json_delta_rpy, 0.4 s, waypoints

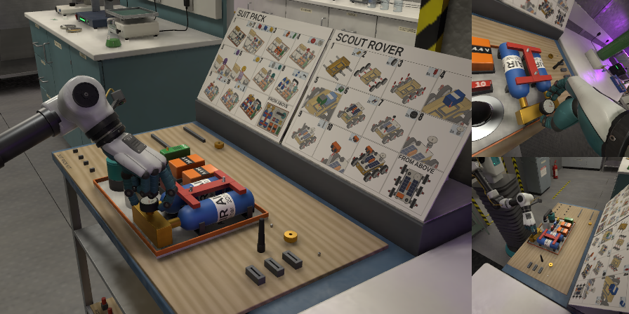R 500 -377 68, 0 0 -100, 54 -84 0, 42, tips 14 18 124, 24 75 125, 6 75 125, -10 41 62, -22 40 57. Base. Camera 53 -1090 535, 62 66 -42, 73 -69 0

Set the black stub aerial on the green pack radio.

{"arm": {"position": {"x": -15.1, "y": -17.3, "z": 32.5}, "rotation": {"roll": 0.1, "pitch": 0.0, "yaw": -5.4}, "thumb": {"thumb_x": 0.6, "thumb_y": 0.6, "thumb_z": 0.0}, "index": {"index_x": 0.0, "index_y": 0.5, "index_z": 0.0}, "middle": {"middle_x": 0.0, "middle_y": 0.7, "middle_z": 0.4}, "ring": {"ring_x": 0.0, "ring_y": 0.0, "ring_z": 3.2}, "little": {"little_x": 0.1, "little_y": 0.0, "little_z": 1.0}}, "base": {"forward": 0.5, "left": -0.1, "turn_left": 0.0}}
